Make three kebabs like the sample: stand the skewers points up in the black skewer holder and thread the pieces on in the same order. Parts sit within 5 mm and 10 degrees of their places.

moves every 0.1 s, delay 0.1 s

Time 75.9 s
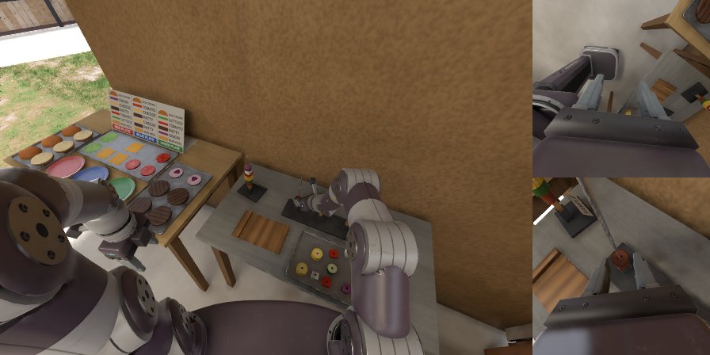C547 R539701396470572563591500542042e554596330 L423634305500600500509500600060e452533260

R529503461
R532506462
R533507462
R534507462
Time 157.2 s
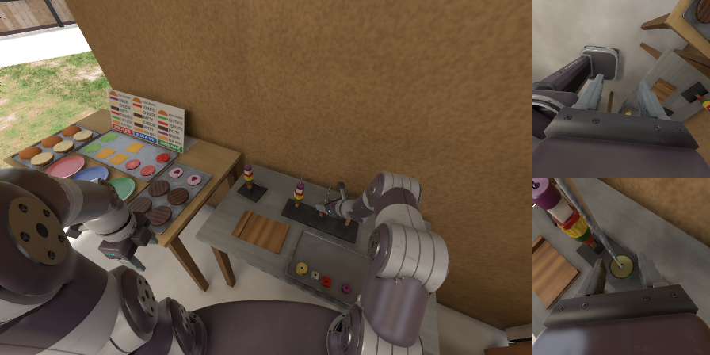C547 R564697389471572563591501542057e571593323 L423634305500600500509500600060e452533260

R505498466501497500500
R497502461500494500500
R486507459500491500500
R476510458500489500500
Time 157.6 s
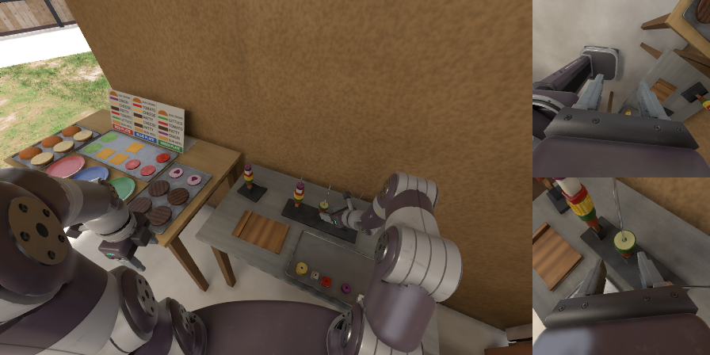C547 R565697375468572562589500546057e575589318 L423634305500600500509500600060e452533261

R470511458500488500500
R468512458500487500500
R468513458500487500500
R468513459500487500500
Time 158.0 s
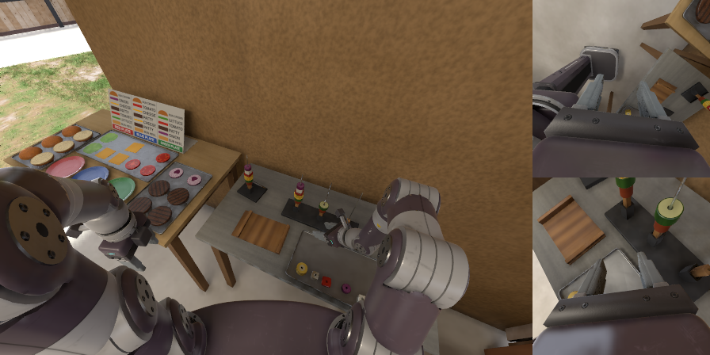C547 R554701357458572556580500560057e575591315 L423634305500600500509500600060e452533261

R468512459499487500500
R469512458499487500500
R472511461500488500500
R476509468500490501500
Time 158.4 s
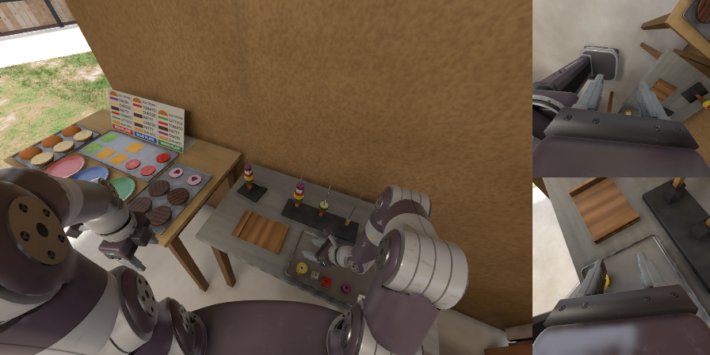C547 R541707340448572546567500574057e572596314 L423634305500600500509500600060e452533261

R482507477500493501500
R489504485500495500500
hold
R499500498
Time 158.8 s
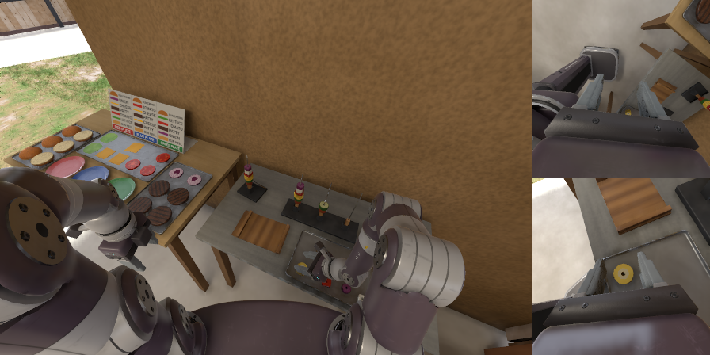C547 R533710329443572541558500581057e570600314 L423634305500600500509500600060e452533261

hold
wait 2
R500499499
R500500499
R501507499
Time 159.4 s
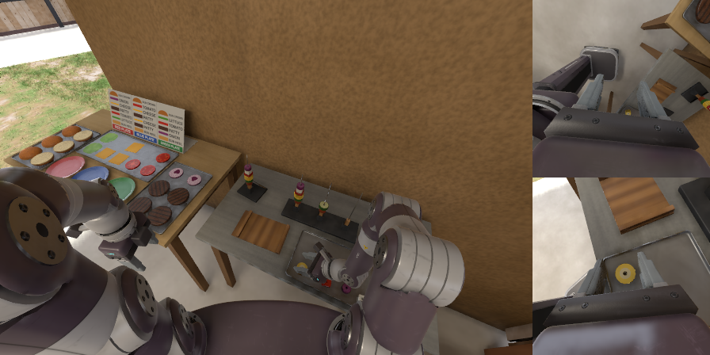C547 R533710329443572540558500582057e570600314 L423634305500600500509500600060e452533261

R502514499
R502521498
R502524498
R501519498
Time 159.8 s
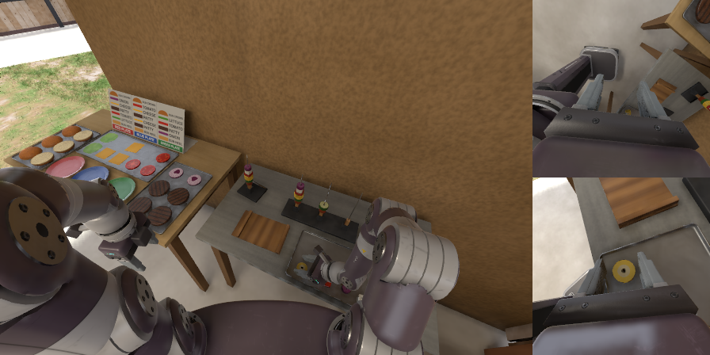C547 R533717329443571540557500582057e571606314 L423634305500600500509500600060e452533261

R501512499
R500505499499500499500
R500501500
hold
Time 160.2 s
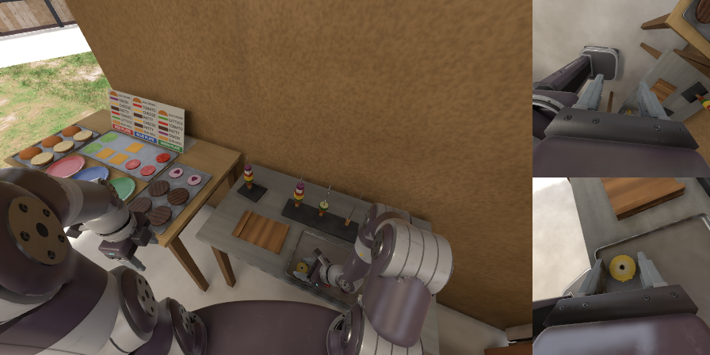C547 R533722328443572539557500582057e571612315 L423634305500600500509500600060e452533261

hold
R500500499500500500481
hold
R500499499
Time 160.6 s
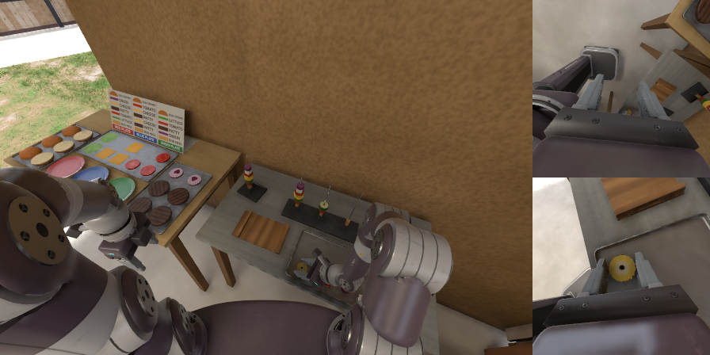C547 R533722328443572539557500582044e571612315 L423634305500600500509500600060e452533261

hold
R500498499
R500494499
R500489500500500500494
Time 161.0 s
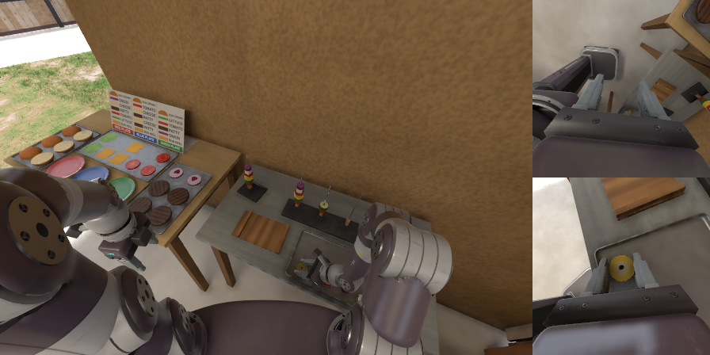C547 R533722328443572539557501582042e571611315 L423634305500600500509500600060e452533261

R502480502
R505471505501502500500
R510464512501504500500
R515461518500506501500
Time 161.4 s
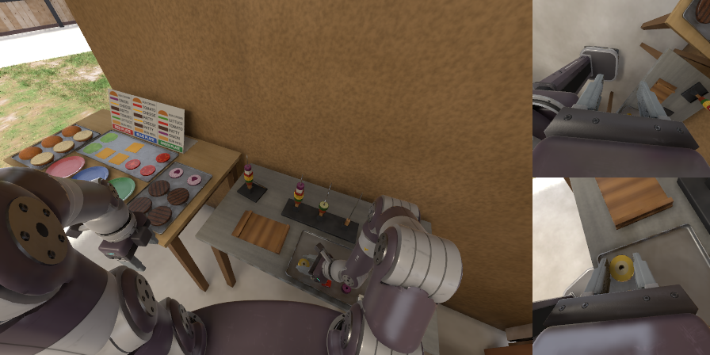C547 R535712330444572541559500581042e571603314 L423634305500600500509500600060e452533261

R519461523500508501500
R522462527500509501500
R524463529500509500500
R524463529500509500500
